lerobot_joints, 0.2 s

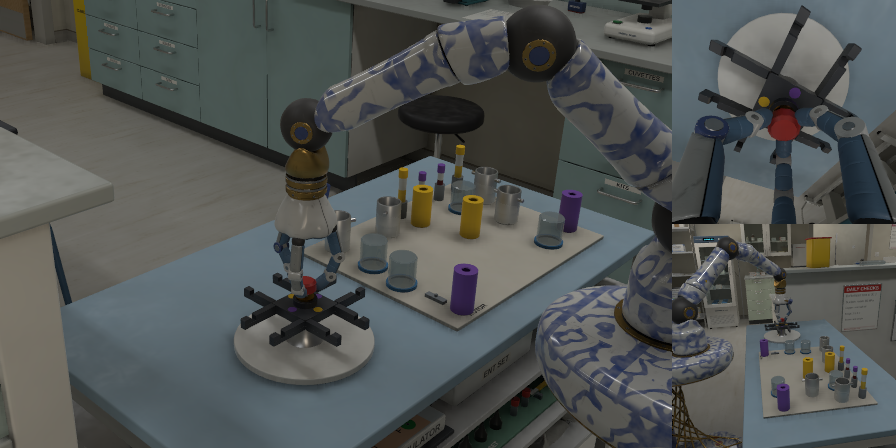R joints -42 41 -8 81 6 59 -146, 493 323 112, 0 0 -100, -100 1 0, 26, tips 0 -21 145, 18 11 146, -18 10 146. Torso joints 527. Base. Camera -310 1124 764, 61 -66 -44, -72 -69 3
{"j1.pos": -41.6, "j2.pos": 40.6, "j3.pos": -7.6, "j4.pos": 80.8, "j5.pos": 5.8, "j6.pos": 59.3, "j7.pos": -146.3, "grip.pos": 18, "thumb_x.pos": 0.0, "thumb_y.pos": -21.2, "thumb_z.pos": 145.2, "index_x.pos": 18.2, "index_y.pos": 10.6, "index_z.pos": 145.7, "middle_x.pos": -17.7, "middle_y.pos": 9.8, "middle_z.pos": 145.7, "t1.pos": 527.0, "forward.pos": 0.0, "left.pos": 0.0, "turn_left.pos": 0.0}

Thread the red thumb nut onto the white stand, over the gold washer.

{"j1.pos": -41.6, "j2.pos": 40.7, "j3.pos": -7.5, "j4.pos": 81.1, "j5.pos": 5.8, "j6.pos": 58.9, "j7.pos": -146.3, "grip.pos": 16, "thumb_x.pos": 0.0, "thumb_y.pos": 10.5, "thumb_z.pos": 124.6, "index_x.pos": -20.6, "index_y.pos": -10.9, "index_z.pos": 111.1, "middle_x.pos": 19.4, "middle_y.pos": -14.0, "middle_z.pos": 112.6, "t1.pos": 527.0, "forward.pos": 0.0, "left.pos": 0.0, "turn_left.pos": 0.0}
